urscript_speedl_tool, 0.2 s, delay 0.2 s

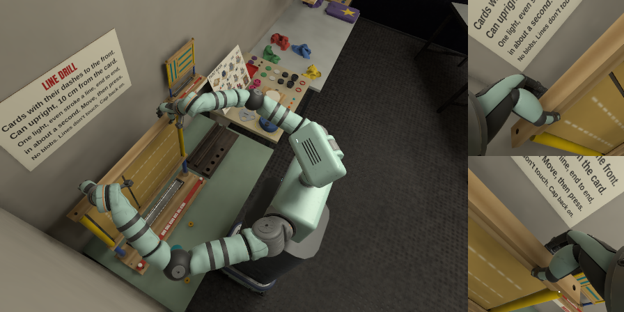R -204 861 723, -19 98 10, -86 -21 46, 29, tips 13 15 104, 18 57 105, 4 58 105. L -391 862 371, -19 98 10, 86 22 -46, 29, tips 12 -16 104, 18 -57 105, 3 -58 105. Base. Camera 1481, 8 84 54, 100 -10 0

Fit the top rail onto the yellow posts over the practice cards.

speedl(in_tool([-0.003, -0.002, 0.013, 0.39, 0.00, 0.00]), a=5) # right
rq_move(209) # right
set_thumb([0.005, 0.005, 0.000]) # right
set_index([-0.001, 0.005, 0.005]) # right
set_middle([0.000, 0.000, 0.000]) # right
speedl(in_tool([-0.001, 0.000, 0.012, -0.39, 0.01, 0.00]), a=5) # left
rq_move(209) # left
set_thumb([0.000, 0.000, 0.000]) # left
set_index([0.000, 0.000, 0.000]) # left
set_middle([0.000, 0.000, 0.000]) # left
set_base([0.000, 0.000, 0.00])
